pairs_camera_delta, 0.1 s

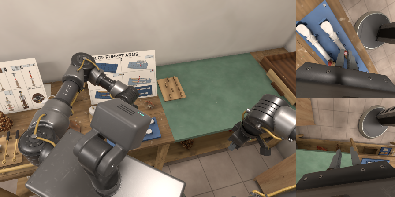R 345 187 802, -5 60 80, -84 41 -36, 28. L -78 190 1092, 7 66 75, -51 67 -54, 11. Base. Camera 1047, 5 -60 -80

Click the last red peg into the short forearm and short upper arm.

R: position x=+0 y=+0 z=+0 | L: position x=+2 y=+3 z=+0 rotation rx=-0.1 ry=+0.2 rz=-0.1 grip=-11 | base forward=+0 left=+0 turn_left=+0.0
